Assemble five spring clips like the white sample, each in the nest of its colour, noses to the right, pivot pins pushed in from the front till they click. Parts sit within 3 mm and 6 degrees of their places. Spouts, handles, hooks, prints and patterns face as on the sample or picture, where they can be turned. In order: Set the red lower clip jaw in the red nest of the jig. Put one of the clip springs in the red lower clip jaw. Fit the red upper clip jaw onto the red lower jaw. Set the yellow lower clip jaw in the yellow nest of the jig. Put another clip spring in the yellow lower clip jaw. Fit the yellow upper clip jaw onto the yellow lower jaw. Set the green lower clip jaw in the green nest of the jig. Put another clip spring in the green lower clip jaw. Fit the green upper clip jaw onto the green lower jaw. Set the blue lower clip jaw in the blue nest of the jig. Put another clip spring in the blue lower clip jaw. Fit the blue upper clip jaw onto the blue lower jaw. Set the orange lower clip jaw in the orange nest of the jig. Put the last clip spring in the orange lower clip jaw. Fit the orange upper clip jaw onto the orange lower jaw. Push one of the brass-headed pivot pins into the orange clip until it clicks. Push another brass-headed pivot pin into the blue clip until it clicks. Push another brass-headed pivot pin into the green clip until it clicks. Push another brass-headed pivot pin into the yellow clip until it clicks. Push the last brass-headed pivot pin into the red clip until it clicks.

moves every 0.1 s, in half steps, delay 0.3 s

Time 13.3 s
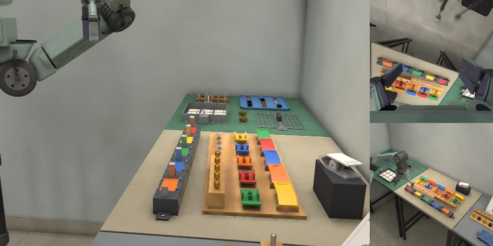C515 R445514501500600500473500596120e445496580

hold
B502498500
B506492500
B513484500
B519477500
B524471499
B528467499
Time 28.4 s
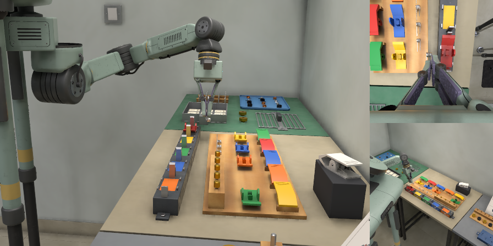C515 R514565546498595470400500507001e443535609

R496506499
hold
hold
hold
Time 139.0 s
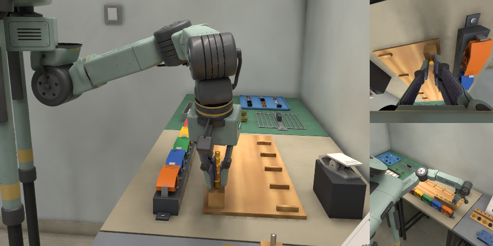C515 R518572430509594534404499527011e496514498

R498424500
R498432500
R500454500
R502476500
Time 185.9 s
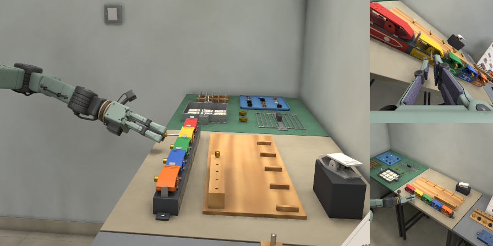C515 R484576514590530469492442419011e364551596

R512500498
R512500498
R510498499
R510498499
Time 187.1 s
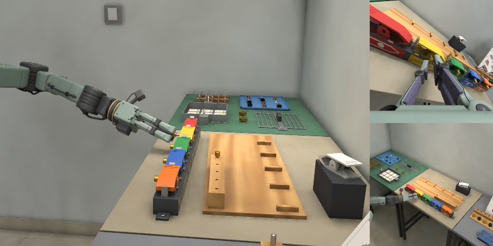C515 R490576513590531469492442419011e370550594

R518506498
R516506498
hold
hold
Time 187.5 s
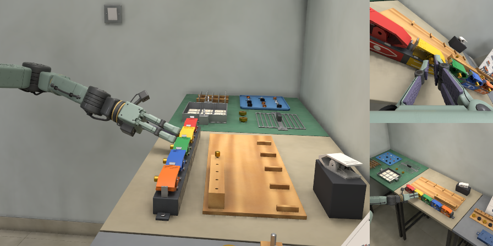C515 R493576513590530469492442419011e372550594

R508504499
R502502500
R498502500
R496502501
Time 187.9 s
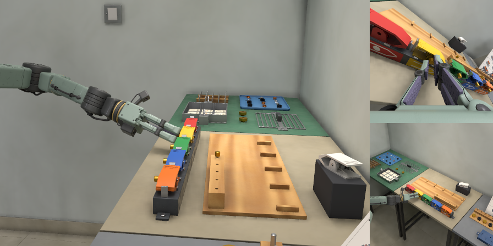C515 R493576513590530469492442419011e372550594

hold
hold
hold
R498500500500500500513
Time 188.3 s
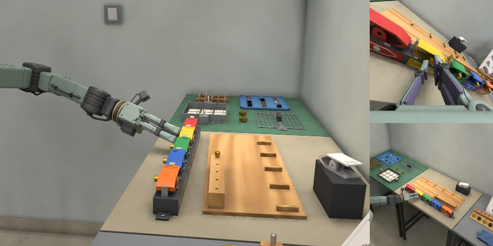C515 R492576513590530469492442419011e371550594

hold
hold
hold
hold
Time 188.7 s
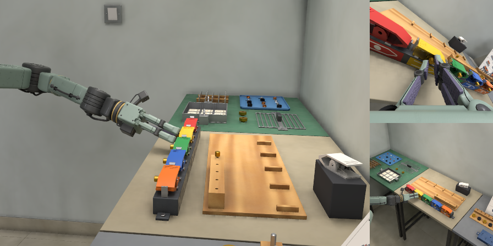C515 R492576513590530469492442419019e371550594

hold
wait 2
R490496503
R481486507498500502500
R488464504495500507500
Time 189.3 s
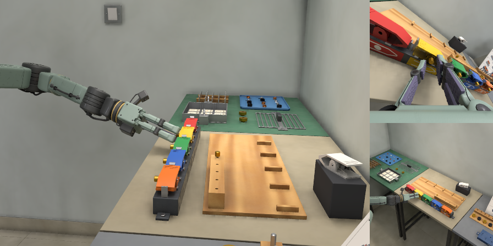C515 R492576513590530469492442419024e371550594

R501444494488500514500
R512436482477498525500e527392494
R517434476467494537500e536372481
R520448469463490541500e538376471
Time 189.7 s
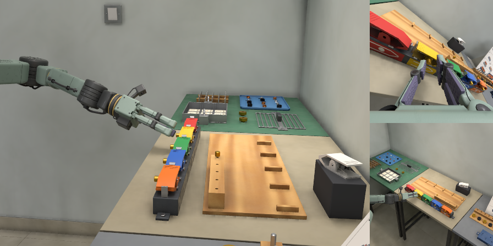C515 R490569514589534468495438421024e370540595

R524460467463488543500e543394460
R527470464463486543500e543420460
R525480464465484541500e545454462
R525488464465480541500e548478465
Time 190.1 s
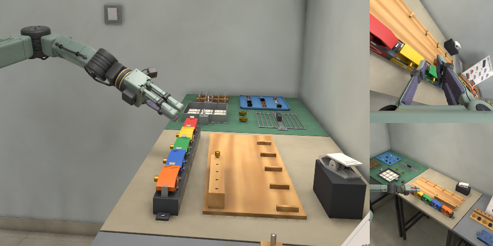C515 R494558508580548463517424438024e376520591

R527492462465476543500
R529498462469474542500
R529502460471472542500
R529506462475470540500e554494454
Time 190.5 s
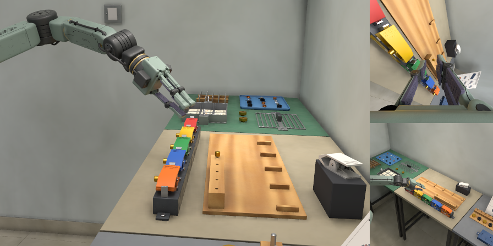C515 R501554499566562458553422468024e390508581

R529506464477468539500e552490451
R529508462479466539500e553494446
R531512462481464539500e553496441
R529516464485462538500e552494435
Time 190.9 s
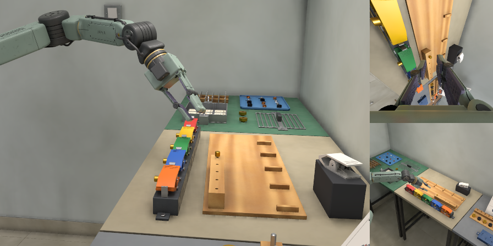C515 R507555491554573458580440498024e402508571

R530516466487460538500e551496431
R530518466489458538500e552500424
R528522466493458537500e548506421
R526526468495458537500e547510415
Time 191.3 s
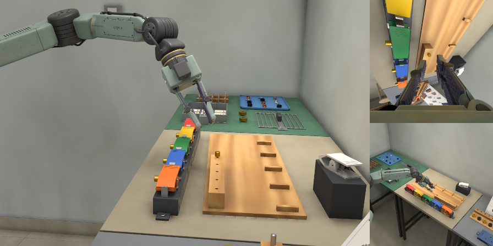C515 R514558482541583462590468529024e414507557

R523524473499462534500e541512414
R516520482501470526500
R509516491502482514500
R504510497501492506500
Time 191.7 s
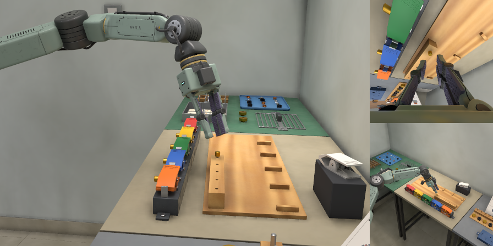C515 R520563476527591469582495557024e424509538

hold
hold
hold
hold
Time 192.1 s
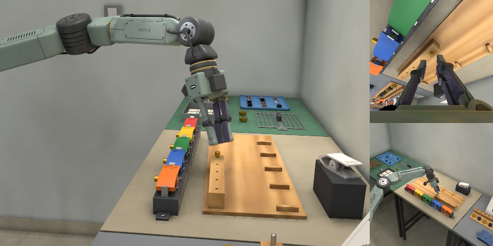C515 R521565474523593472577500564024e427511533

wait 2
R500512502
R500524502
R500530502
R500526502
R500516500
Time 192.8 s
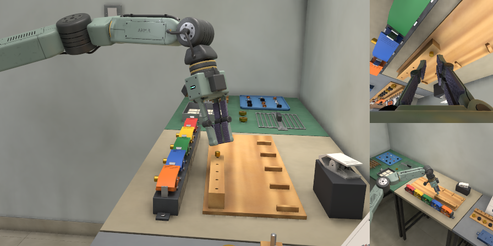C515 R521567475523593472577500563024e427512534

hold
hold
R500500500500500500476
hold
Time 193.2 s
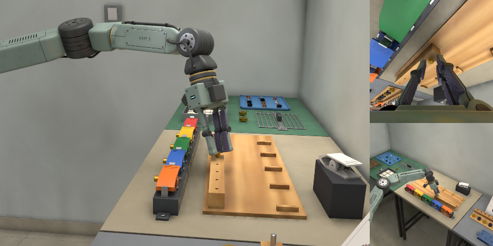C515 R521571475523593472577500564024e427514534

hold
hold
hold
hold
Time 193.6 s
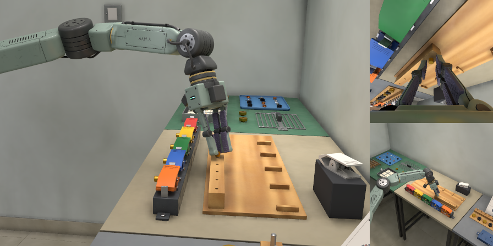C515 R521571475523593472577500564013e427514534

hold
hold
R500482500
R500462500
R498442502499504496500e492470499
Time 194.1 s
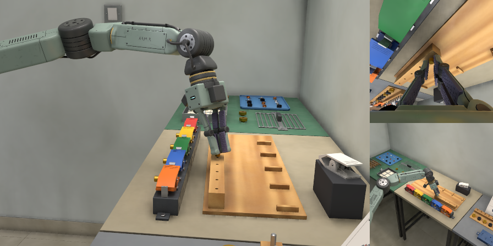C515 R521572475523593472577500564011e427514534

R495432507499512490500e484462514
R485432522501524478500
R475448538502538467500e456484593
R468462551503544461500e448506612
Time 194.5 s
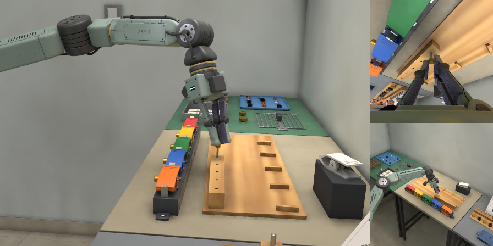C515 R521564475524593472578499563011e426511534

R464474559505544459500e438512613
R462486560509542460500e433512602
R460492564513542460500e430518594
R460500566517540459500e429524586
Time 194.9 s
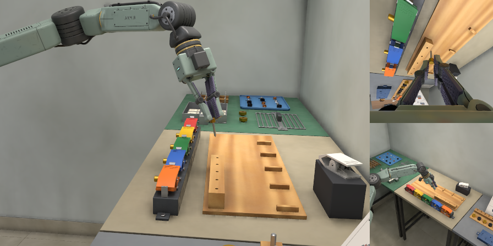C515 R516552482537587466589479541011e417506551

R461506568519538459500e426526579
R461510568523536459500
R459514570527534458500
R461518568527530458500e419538559
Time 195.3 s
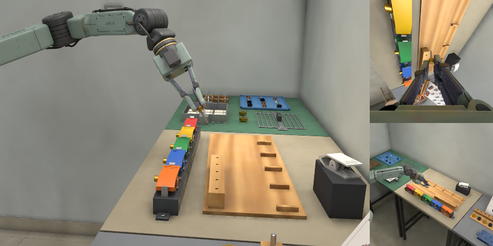C515 R506550498552575459583445506011e398511576

R461522568529530458500e414538554
R461526568533526457500e415538546
R462530566535522459500e418536537
R464534565537520457500e417538531
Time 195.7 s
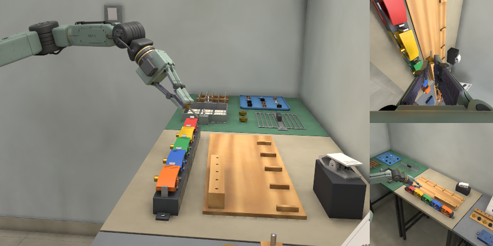C515 R498553511564565459563425478011e384517587

R466538565537518457500
R468542563539514457500
R473546556539512458500
R480552545537508459500
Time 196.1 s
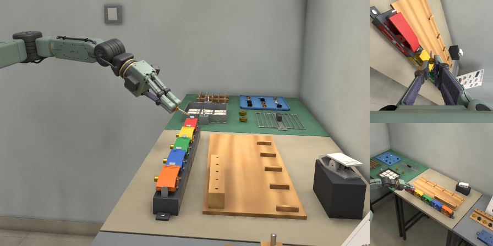C515 R489560528578551462525420445011e361528597

R486554534533504463500
R495544521523500475500
R503528508511500488500
R508516501
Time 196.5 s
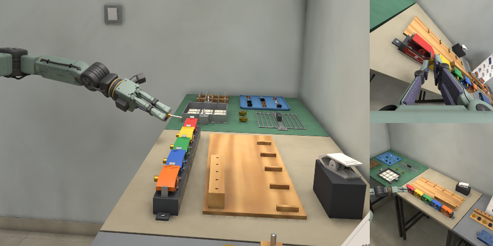C515 R484569538587536467500433426011e350541599

R510508501502500500500
R508502501
hold
hold
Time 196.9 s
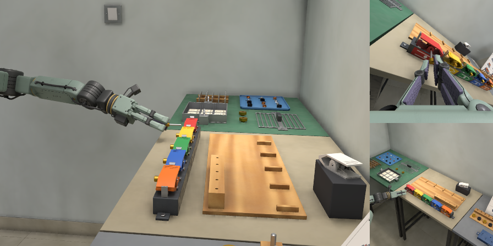C515 R484576540591529470492442419011e347555597

hold
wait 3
R502500498500502500500
R506498497500504500500
R508498499
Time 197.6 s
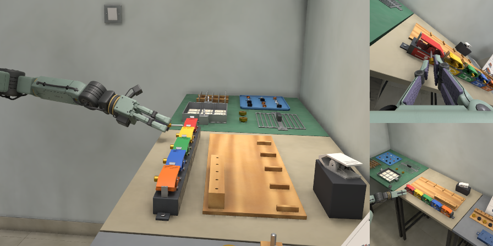C515 R485576541591529470492443419011e347555597

R510500501
R510502501
R512500498
R512498498
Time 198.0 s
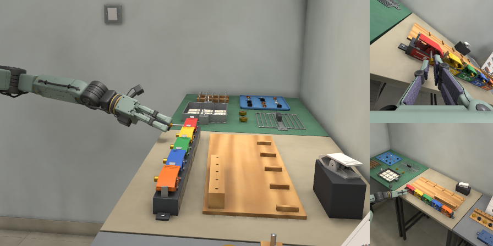C515 R486576540590529469490443419011e349553598

R512500498
R510500499
R510500499
R510500499
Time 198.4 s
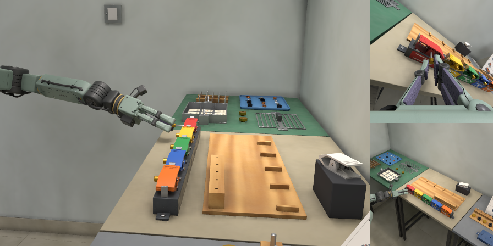C515 R489576540590529469490443419011e352553597

R512500498
R514500498
R514500498
R514502498
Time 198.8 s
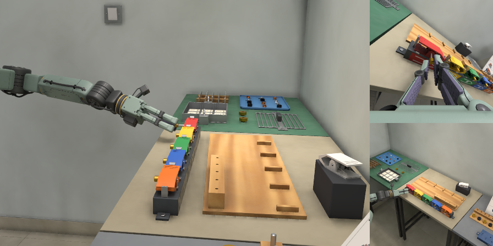C515 R490576540591529469490443419011e353553597

R516504498
R518504498
R520504497e520506495
R520506497e520506495
